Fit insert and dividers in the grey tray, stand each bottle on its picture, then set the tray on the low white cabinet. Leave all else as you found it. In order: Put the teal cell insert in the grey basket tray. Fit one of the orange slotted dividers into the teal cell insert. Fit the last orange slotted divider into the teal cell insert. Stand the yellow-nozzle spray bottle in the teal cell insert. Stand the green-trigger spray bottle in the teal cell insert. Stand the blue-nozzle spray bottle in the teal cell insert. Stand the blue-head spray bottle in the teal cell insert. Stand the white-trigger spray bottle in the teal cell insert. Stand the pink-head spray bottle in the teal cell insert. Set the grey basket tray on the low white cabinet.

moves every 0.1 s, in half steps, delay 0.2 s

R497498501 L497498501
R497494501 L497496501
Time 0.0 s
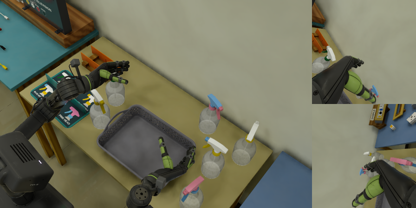C553 R521743389511491599590543494096t515488623i521606624m504606625r487607622l472604602e507746272 L475738465600508500502477403096t515512623i521394624m504394625r487393622l472396602e391792460

R497488501e500490500 L497488501e500490500
R497476501e500480500 L497476501e500478500
R497468501e500470500 L497466501e500468500
R497460501e498462499 L497460501e500462500
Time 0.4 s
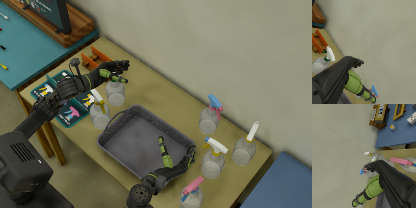C553 R521740389511490599590543494096t515488623i521606624m504606625r487607622l472604602e507743272 L475736465600508500502478403096t515512623i521394624m504394625r487393622l472396602e391790460

R497450501e497456498 L497452501e504456500
R497454501e498460499 L497456501e503460499
R497460501e500464500 L496460500e500464500
R497464501e501466498 L496464500e498466499
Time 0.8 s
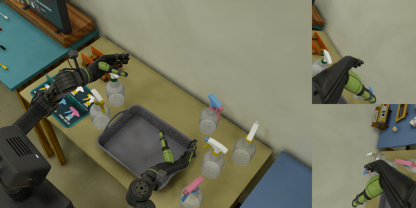C553 R521731389511491599590543494096t515488623i521606624m504606625r487607622l472604602e507734272 L475726465600508500502477403096t515512623i521394624m504394625r487393622l472396602e391781460

R496462500e500464500 L497462501e500464500
R496462500e500464500 L497462501e500464500
R497462501e500464500 L498464499e500464500
R498462499e500464500 L497464498e500466500
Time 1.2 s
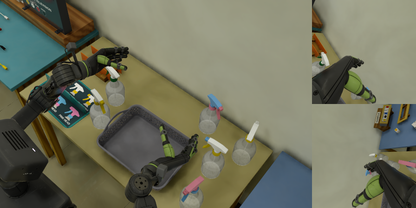C553 R521723389511491599590543494096t515488623i521606624m504606625r487607622l472604602e507726272 L475718465600508500502477403096t515512623i521394624m504394625r487393622l472396602e391773460

R497458498e500462500 L496458500e500462500
R496458500e502460501 L496458500e498460499
R497454501e500456500 L497454501e500456500
R497456501e500458500 L497458501e500460500
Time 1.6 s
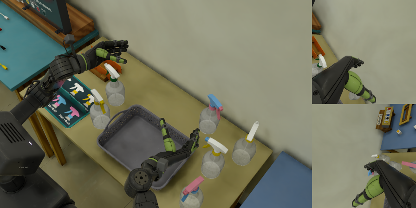C553 R521714389511491599590543494096t515488623i521606624m504606625r487607622l472604602e507718271 L475710465600508500502477403096t515512623i521394624m504394625r487393622l472396602e391764460

R496458500e500460500 L496458500e500460500
R496458500e500460500 L496458500e500460500
R496456500e500460500 L496456500e500460500
R496458500e500462500 L496460500e500462500
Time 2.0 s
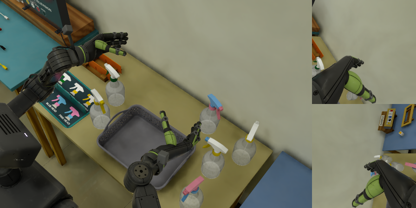C553 R521705389511491599590543494096t515488623i521606624m504606625r487607622l472604602e506708271 L475701465600508500502477403096t515512623i521394624m504394625r487393622l472396602e391755460

R496462500e500464500 L496462500e500464500
R497464498e500466500 L497464501e498466499
R497460498e500462500 L498460499e500462500
R497458501e502460501 L497458498e500460500
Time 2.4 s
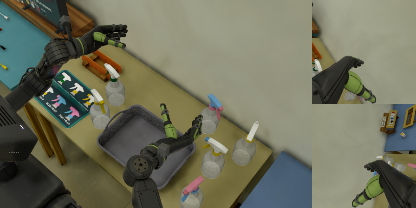C553 R521697389511491599590543494096t515488623i521606624m504606625r487607622l472604602e506700271 L475692465600508500502477403096t515512623i521394624m504394625r487393622l472396602e391747460

R497462501e502462501 L496462500e497464501
R496470500e504468500 L496470500e494470499
R496478500e504478500 L496480500e496480500
hold
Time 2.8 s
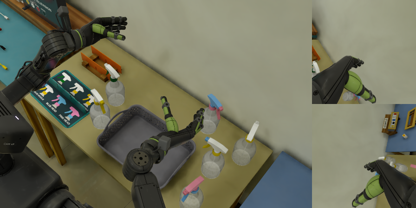C553 R521689389511491599590543494096t515488623i521606624m504606625r487607622l472604602e507692271 L475685465600508500502477403096t515512623i521394624m504394625r487393622l472396602e391739460

hold
hold
hold
hold
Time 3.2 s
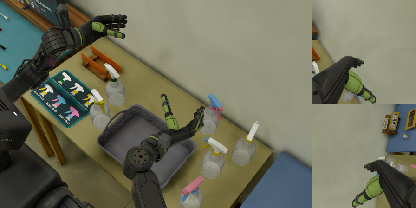C553 R521689389511491599590543494096t515488623i521606624m504606625r487607622l472604602e507691271 L475684465600508500502477403096t515512623i521394624m504394625r487393622l472396602e390738460

hold
Lr500501500
Li501500500m501500500r500518501l500505503
Li502500500r501547490l503533506
Lm502500500r502563461l507560489
Li502500500r502545450l507558460
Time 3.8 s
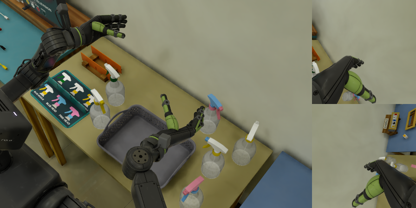C553 R521689389511491599590543494096t515488623i521606624m504606625r487607622l472604602e507691271 L475684465600508500502477403096t515512623i522395624m504394625r487404623l472399604e390738460

Lr501518457l502530454
Lr501502480l501506472
Ll500499489
Lr500500498l501500496
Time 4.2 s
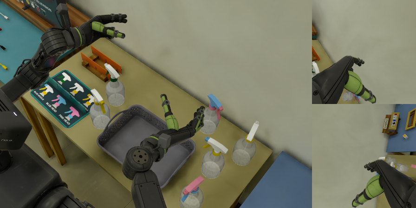C553 R521688389511491599590543494096t515488623i521606624m504606625r487607622l472604602e507691271 L475684465600508500502477403096t515512623i524395624m506394625r489460571l478462566e390738460

Rr500499500 Lr500500498l500499497
Ri501500500m501500500r500482501l500495503
Ri502500500r501452490l503467506 Ll500500499
Rm502500500r502437461l507440489
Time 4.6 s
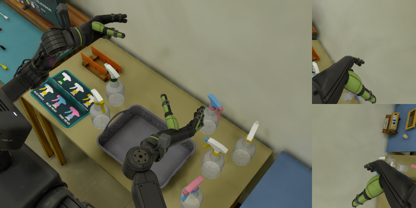C553 R521688389511491599590543494096t515488623i521606624m504606625r487606622l472604602e507691271 L475684465600508500502477403096t515512623i524395624m506394625r490460566l478461560e391738460

Ri502500500r502456449l507442460
Rr501482461l502470454 Ll501500500
Rr501498480l500494469
Rl501502489
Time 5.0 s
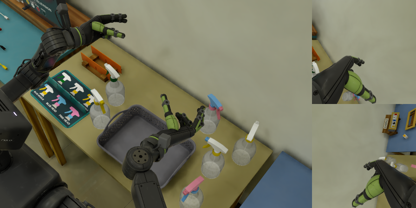C553 R521688389511491599590543494096t515488623i524605624m506606625r489541579l478538580e507691271 L475684465600508500502477403096t515512623i524395624m506394625r490460566l478461560e391738460

R496498500t500504501i500494501m500495500r500500495l501500496 L494500501t500496501i500506501m500505500
R490506501499496506500t500512501i500485501m500488500l501500498 L486518515505502508500t500488501i500515501m500512500
R482514506495492516500t500511501i500486501m500488500 L474538531508504517500t500489501i500514501m500512500
R478522510494488525500t500513500i500489500m500488500 L459556543511508524500t500487500i500511500m500512500
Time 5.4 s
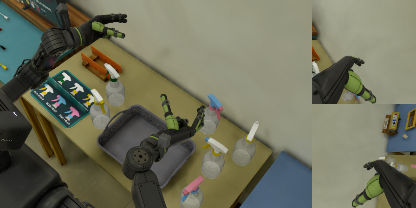C553 R521689389510491599590543495096t515490624i524601625m506604625r490540567l479539560e507691271 L474684466600509500502478402096t515510624i524399625m506397625r490460566l479461560e389738460

R474528512494484529500t500512500i500489500m500488500 L450568549515510528500t500488500i500511500m500512500
R471530513493482531500t500513500i500489500m500488500 L445570546517512529500t500487500i500511500m500512500
R469526509494482532500t500513500i500489500m500488500 L445566539519512531500t500487500i500511500m500512500e409508507
R465522507496482533500t500511500i500490500m500488500 L444562533519514531500t500489500i500510500m500512500
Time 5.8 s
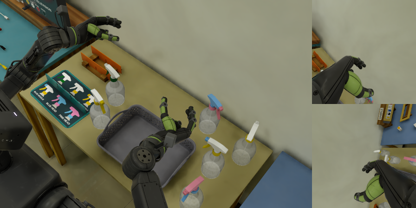C553 R516695391502497600580560501064t515507624i524584626m506587625r490540566l479539560e507692271 L466699475596528496499488401064t515494624i524416626m506413625r490460566l479461560e372743462

R462518507497482531500t500509500i500495500m500495500 L443558528520514529500t500491500i500505500m500505500
R461514506499482532500t500502500i500496500m500495500 L442554525521514527500t500498500i500504500m500505500
R459510505501482532500t500502500 L442550521521516527500t500498500
R459504505503484533500t500505499i499495499m500495499 L446544515519518526500t500495499i499505499m500505499l500500499
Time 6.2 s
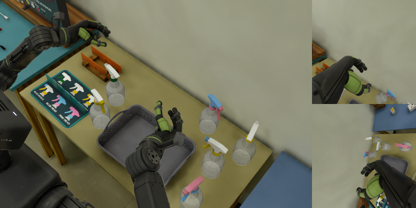C553 R508700393489498599562578509040t515519624i524574626m506575625r490540566l479539560e508694271 L453713482586550492490501400040t515481624i524426626m506425625r490460566l479461560e352744462

R460500503505484534500t500502500i500500499m500499500 L447540514520518524500t500498500i500500499m500501500l500499500
R461494502506484532500i500501500 L448536512522516525500i500499500l500499500
R462490500508484533500 L451532507523518524500l500500501
R465486499509486534500 L453528504523518524500l500501500
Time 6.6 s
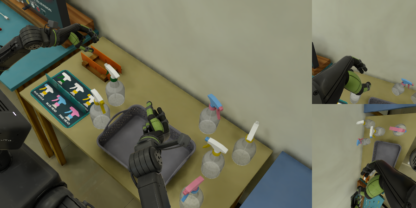C553 R499701394478491597538591518034t515522624i523571625m506572625r490540566l479539560e509698271 L441724486573567491476513404034t515478624i523429625m506428625r490460566l479461559e337741459

R468482499510486532500 L453526504524518522500
R469476500510486532500 L456522503522520521500
R471472498510488532500 L458520502522520521500
R476470497510490532500 L462518500522520521500
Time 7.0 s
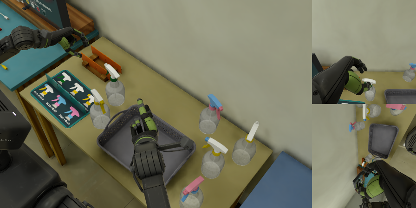C553 R492697395471478593512596527036t515521624i524573626m506573625r490540566l479539560e510702271 L430731487559580495460524412036t515479624i524427626m506428625r490460566l478461560e325736455

R480468494512490533500 L463516498522522521500
R485466493514492535500 L466512498523522519500
R490464494514494535500 L471510498523522519500
R493464493514494535500 L474510496523522519500
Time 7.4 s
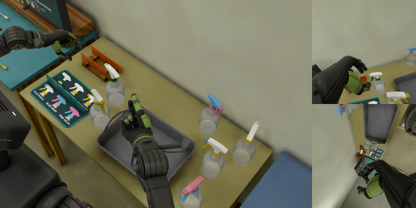C553 R487690394473462589485593535036t515521624i524573626m506573625r490540566l479539560e511706271 L421736487545589501442530424036t515479624i524427626m506428625r490460566l478461560e316730451

R497464493512494533500 L475510494523522519500
R503462492512496533500 L477508495523522519500
R508462491514498535500 L473506497523522517500
R513464491514500535500 L452514505517514515500
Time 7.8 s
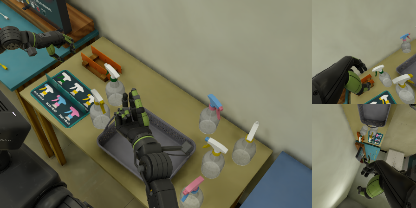C553 R486681393481448583460582542036t515521624i524573626m506573625r490540566l479539560e511709271 L415738487532594511426532441036t515479624i524427626m506428625r490460566l478461560e312725448

R515464491512500533500 L429520512512506515500
R521464489511500535500 L430518513507500511500e460390444
R525468490511502535500 L449510510505498508500e479432461
R530472490511504535500 L472506506e491470480
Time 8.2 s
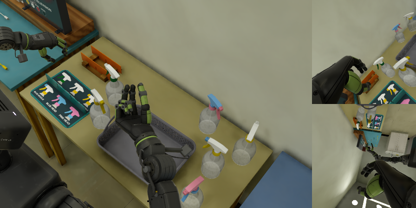C553 R490673391497438578440564548036t515521624i524573626m506573625r490540566l479539560e511712271 L403742489522596520417529452036t515479624i524427626m506428625r490460566l478461560e302704438

R536472492511506535500 Le497490493
R543476492511508535500
R550478489510510532500
R557478484513516529500
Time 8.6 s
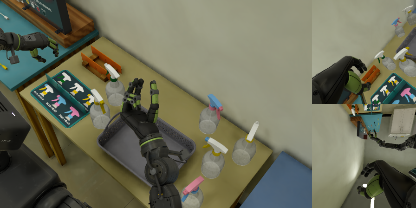C553 R498667389517433573428541555036t515521624i524573626m506573625r490540566l479539560e511715271 L398743491520596521417528452036t515479624i524427626m506428625r490460566l478461560e301700435

R566480482515522526500
R572486479514524523500
R573488477514526523500
R567496480512522526500
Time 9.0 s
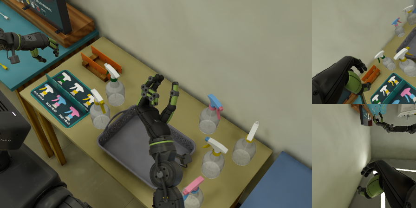C553 R513663386541433562429520568036t515521624i524573625m506573625r490540566l479539560e511720270 L398743491520596521417528452036t515479624i524427626m506428625r490460566l478461560e301700435

R558502482510514532500
R549508486508508536500
R540514489506502536500
R535518493504500535500
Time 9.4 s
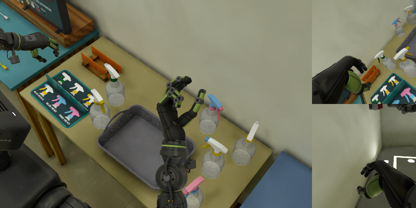C553 R528663382563440550437499578036t515521624i524573625m506573625r490540566l479539560e511723270 L398743491520596521417528452036t515479624i524427626m506428625r490460566l478461560e301700435

R534520495504500535500
R531524496504500538500
R530526497503500537500
R527530498503498537500
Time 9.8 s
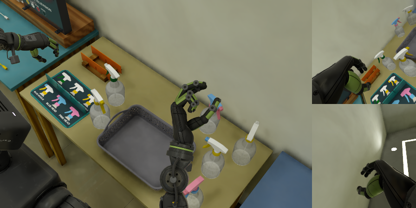C553 R537668380577459548441479578036t515521624i524573626m506573625r490540566l479539560e510724270 L398743491520596521417528452036t515479624i524427626m506428625r490460566l478461560e301700435

R527532498503498537500
R524534499501500536500
R522534499500500538500
R519536500500498538500
